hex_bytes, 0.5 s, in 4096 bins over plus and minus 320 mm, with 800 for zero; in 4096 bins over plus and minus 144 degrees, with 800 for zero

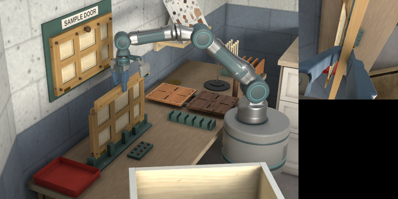R -131 958 2133, 0 100 0, 88 0 -48, 19. Base. Camera 1310, 0 43 90, 100 0 0

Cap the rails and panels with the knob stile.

8047188218057FC800FFF800800800
